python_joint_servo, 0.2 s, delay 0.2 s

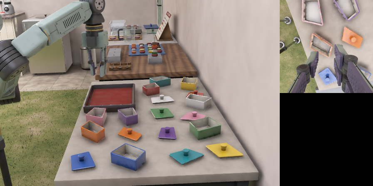R joints 72 118 -59 104 -53 108 -24, 601 -57 1076, 0 0 -100, 95 -32 0, 28. Torso joints 583. Base. Camera 662 -1219 1409, 8 93 -35, 99 -9 -4
arm.servo_j([1.249, 2.065, -1.037, 1.821, -0.925, 1.892, -0.428])
arm.gripper.move(0.028)
torso.move(0.583)
base.move(0.000, 0.000, 0.000)

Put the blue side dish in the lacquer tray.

arm.servo_j([1.282, 2.046, -1.052, 1.773, -0.962, 1.917, 0.038])
torso.move(0.582)
